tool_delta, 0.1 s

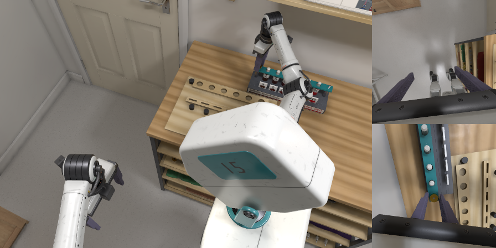R 333 1064 944, 0 100 0, -60 0 -80, 33. L -226 866 251, 0 100 0, 38 0 93, 128. Base. Camera 1172, 0 86 51, 100 0 0

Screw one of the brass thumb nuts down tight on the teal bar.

R500500500500500448506 L500500500 B500500500
